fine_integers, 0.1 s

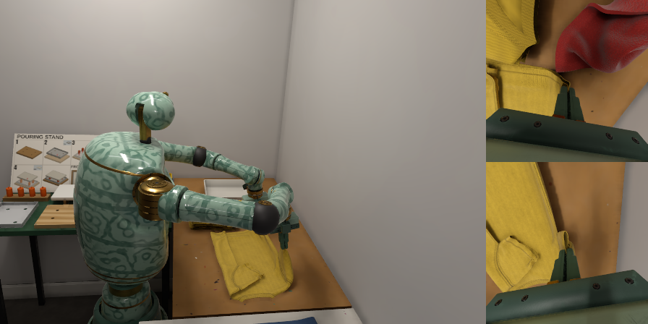R 551 -191 111, 16 -4 -99, 98 -14 16, 2. L 567 84 66, 13 -5 -99, 98 -14 13, 2. Base. Camera -102 -1266 878, 37 86 -34, 93 -37 7
55122,-19126,11076,22734,19666,1458,219,56694,8450,6610,22801,19797,929,226,0,0,0

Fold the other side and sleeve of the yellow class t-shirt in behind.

53533,-18923,11710,22556,19514,1674,8,55986,8608,6942,22547,19563,1352,0,0,-1,5
